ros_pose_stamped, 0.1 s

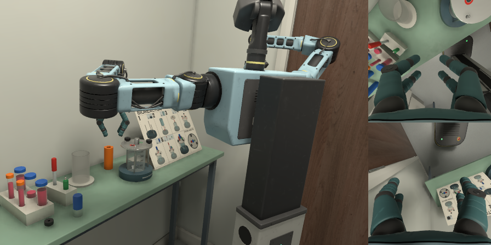R 366 -301 411, 0 0 -100, 0 100 0, 112, tips 19 -66 131, 19 66 131, -19 66 131, -19 -66 131. L 321 392 252, 0 0 -100, -20 -98 0, 36, tips 19 26 131, 19 -26 131, -19 -26 131, -19 26 131. Base. Camera -627 680 546, 82 -51 -24, -51 -86 8
right_pose: {position: {x: 0.3664, y: -0.3009, z: 0.4107}, orientation: {x: -0.001, y: -1.000, z: -0.001, w: 0.001}}
right_gripper: {position: 0.1117}
right_thumb: {thumb_x: 0.0186, thumb_y: -0.0658, thumb_z: 0.1312}
right_index: {index_x: 0.0186, index_y: 0.0657, index_z: 0.1312}
right_middle: {middle_x: -0.0186, middle_y: 0.0657, middle_z: 0.1312}
right_ring: {ring_x: -0.0186, ring_y: -0.0657, ring_z: 0.1312}
left_pose: {position: {x: 0.3211, y: 0.3920, z: 0.2522}, orientation: {x: 0.995, y: -0.101, z: 0.000, w: 0.000}}
left_gripper: {position: 0.0358}
left_thumb: {thumb_x: 0.0188, thumb_y: 0.0261, thumb_z: 0.1310}
left_index: {index_x: 0.0186, index_y: -0.0259, index_z: 0.1313}
left_middle: {middle_x: -0.0186, middle_y: -0.0258, middle_z: 0.1310}
left_ring: {ring_x: -0.0186, ring_y: 0.0263, ring_z: 0.1313}
base: {forward: 0.0000, left: 0.0000, turn_left: 0.000}

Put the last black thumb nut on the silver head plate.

right_pose: {position: {x: 0.3662, y: -0.3008, z: 0.4108}, orientation: {x: -0.001, y: -1.000, z: 0.000, w: 0.000}}
left_pose: {position: {x: 0.3014, y: 0.4253, z: 0.2517}, orientation: {x: 0.993, y: 0.117, z: 0.000, w: 0.000}}
left_gripper: {position: 0.0356}
left_thumb: {thumb_x: 0.0181, thumb_y: 0.0257, thumb_z: 0.1309}
left_index: {index_x: 0.0186, index_y: -0.0260, index_z: 0.1312}
left_middle: {middle_x: -0.0186, middle_y: -0.0265, middle_z: 0.1309}
left_ring: {ring_x: -0.0186, ring_y: 0.0264, ring_z: 0.1312}
base: {forward: -0.0001, left: 0.0002, turn_left: 0.000}
